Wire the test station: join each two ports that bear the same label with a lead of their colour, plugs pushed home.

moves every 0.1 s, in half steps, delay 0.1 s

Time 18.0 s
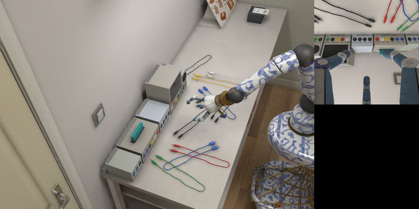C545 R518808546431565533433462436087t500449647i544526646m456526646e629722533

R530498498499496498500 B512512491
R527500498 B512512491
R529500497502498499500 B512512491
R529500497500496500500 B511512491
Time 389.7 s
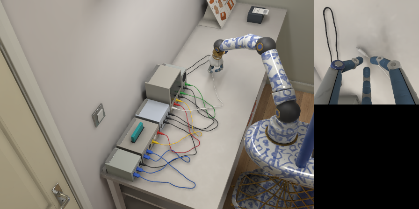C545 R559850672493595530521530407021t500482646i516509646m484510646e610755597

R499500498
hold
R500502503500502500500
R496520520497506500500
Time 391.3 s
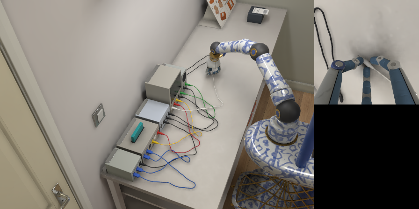C545 R557860679496596528514528405020t500483646i516509646m484510647e605768602

hold
hold
Rt500498501
hold
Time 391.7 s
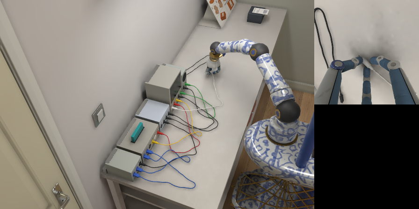C545 R557860680496596528514528405021t500481646i516509646m484510647e605768602

hold
R500504503503500500500i496498500m504497500
R500504503508500501500t500499500
R500506503513500502500t500500499i496498500m504498500
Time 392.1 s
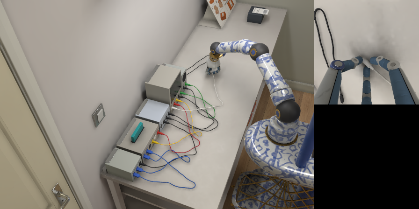C545 R557861680495595530513530406019t500481647i514508646m486508646e605768602

R500506503515500503500t500501500i496498500m504498500
R500506503513500502500t500502500i499500500m501500500
R498504501508500501500t500505498i495498497m505498497
R500502500506500500500t500508497i491496495m509496495
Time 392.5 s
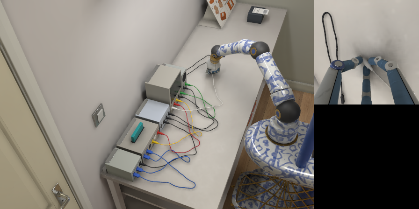C545 R557861681494592539513539409014t500481647i512506646m488506646e604764600

R501498502t500507497i490495495m510495495
R500496500m510495495
Ri490496495m510496495
hold
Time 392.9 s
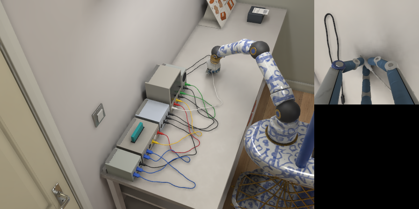C545 R557860681494591540513541410010t500485645i511505645m489505645e604763599

Rm510497495
R500498500t500505497i488496493m512496493
R500490500t500509496i483493490m517493490
R502480499i482493489m518493489
R500468497500498500500
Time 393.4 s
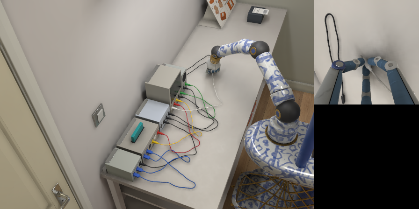C545 R557860681494591540513541410009t500487644i511505645m489505645e604762599

R495458491502496499500i482493489m518494489
R486448475504492499500
R478440456507488502500i481494489
R471436435508486503500m519494489
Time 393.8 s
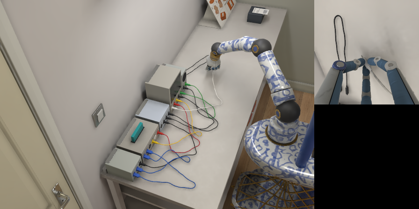C545 R555851678493591542516542411008t500487644i511505645m490505645e605756596

R464440421507484502500t500506497m519495489
R456450411507482502500
R452458407508482503500
R452464404508482503500
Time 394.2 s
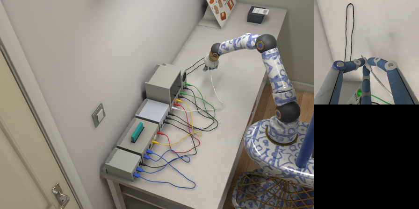C545 R548838662486587546525548416008t500488644i511505645m490505645e605741584

R454470403507482502500i480494488
R454476403507482502500
R453482401508482503500i480495488
R451488400508482503500t500505497m520495488
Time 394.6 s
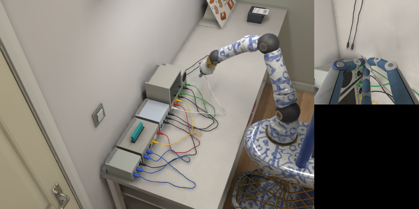C545 R537831641477584550535555424008t500488644i511505645m490505645e603731569

R453494398507482505500
R453498398507482505500t500505498i481495489m520496489
R453500398507482505500t500504498
R453502398507482505500
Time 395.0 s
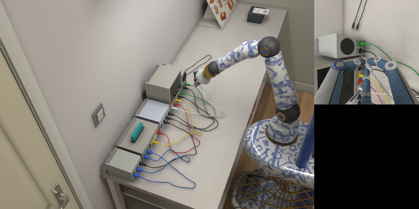C545 R526829620467580551543561433008t500488644i511506645m490505645e599726555

R454502400505482506500
R453500401506484508500m520496488
R453502401506484508500i480495488
R453504401505482506500t500503499
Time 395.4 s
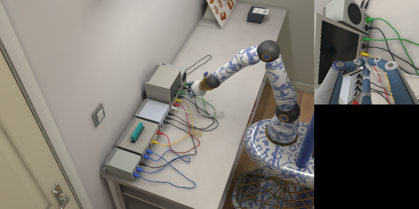C545 R515829598457575551548566442008t500488644i511506645m490505645e596725546

R453506401505482506500i480496489
R453512401506482508500
R453516401506482508500
R451520402506482508500
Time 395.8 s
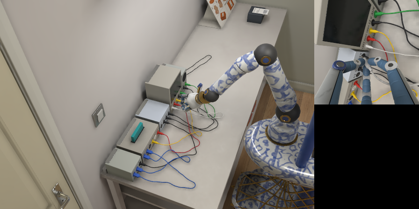C545 R504831576447570548552571453008t500488644i511506645m490506645e591726542

R451526405505482509500i480496488
R452532407505482509500m521497488
R451536408505482509500t500502499
R447542414505482509500i479496488
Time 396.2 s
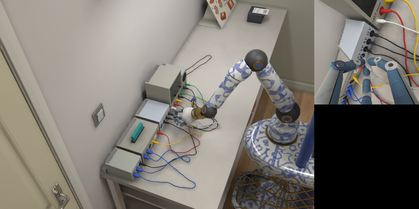C545 R493836555437565543553576463008t500488644i511506645m490506645e581731539

R447548422505482509500
R448548442504484507500m520496489e440552485
R452546465502486506500
R462538490501490504500t500501500
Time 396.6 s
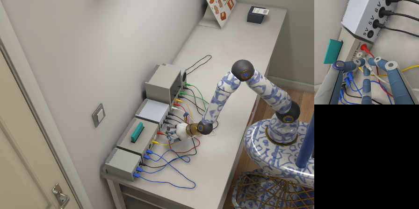C545 R481846538429559537553580473008t500488644i511506645m490506645e567742536

R473528505m521496488
R487514506
Rt500510495i483490490m516490490
R500500503
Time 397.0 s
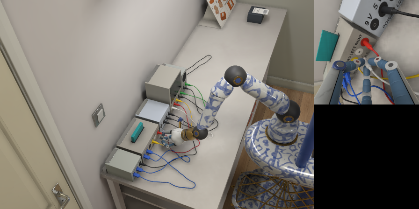C545 R475852537426558535552582475009t500487644i511506645m490506645e561748537

hold
R500500503501500502500i482491489
Rm517492489
R497500503500498500500
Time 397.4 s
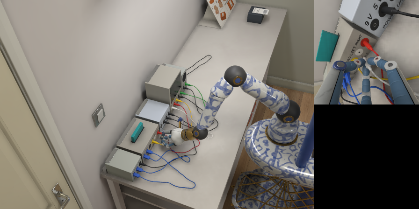C545 R475852537426557535552582476007t500488644i511504645m490504645e561749537

R491500505499494496500
R488500508499494496500
R488500508499496498500
R490502506499496498500
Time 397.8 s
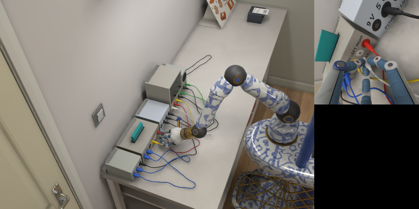C545 R473853538426559532554581477007t500488644i511504645m490504645e561749538

R490500506
R490500506500500500500
R490500506
R491500505
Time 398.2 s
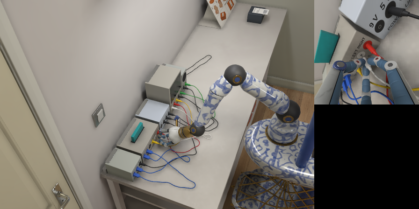C545 R471853539426560531555580477007t500488644i511504645m490504645e561749539

hold
hold
R495502504
R493502504
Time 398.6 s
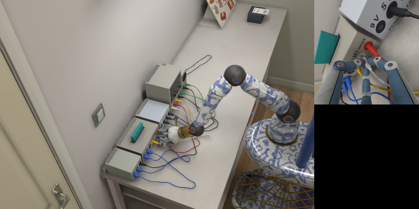C545 R471853539426560531555580477007t500489644i511505645m490505645e561749539

hold
hold
R501500502
R509500498
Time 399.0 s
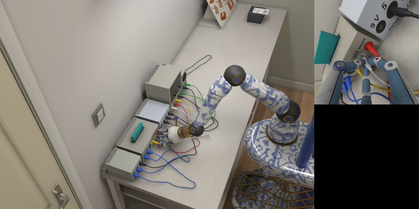C545 R471853539426560531555580477007t500489644i511505645m490505645e561749539

R507502496
R503504497
hold
R497502500
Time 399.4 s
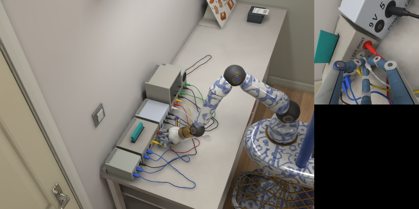C545 R471853539426559531555580477007t500488644i511504645m490504645e561749539

R494502502
R493500504
R493500504
hold
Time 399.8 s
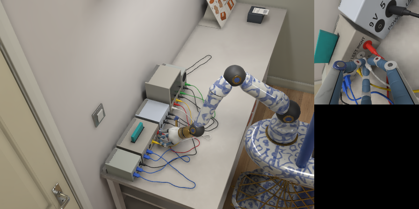C545 R471853539426560531555580477007t500489644i511505645m490504645e561750539

hold
R498500501
R503500500
R503498500
R503496500
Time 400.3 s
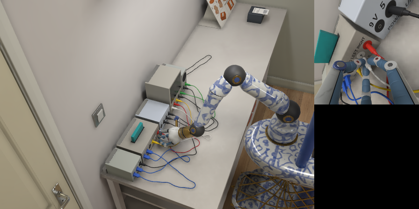C545 R471853539426560531555580477007t500488644i511504645m490504645e561749539

R501496502
R498498501
R494498502
R491498505
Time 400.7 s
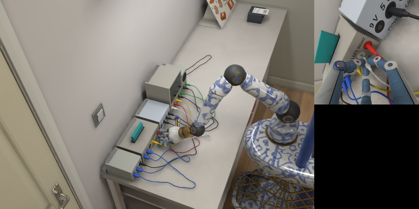C545 R471852539426560531555580477007t500488644i511504645m490504645e561749539

hold
hold
R493500504t500511494i479490487m520490487
R487500506t500516491i474487482m525487482
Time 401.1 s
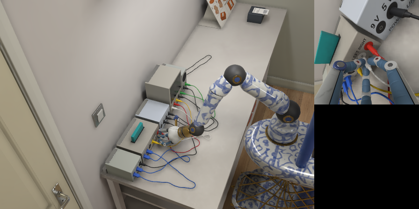C545 R471852540426560531555580477007t500488644i511505645m490504645e561749539

R484500509i473486481m526486481
R482500510t500515491i473486480
R481502511i473485480m526486480
R481502511
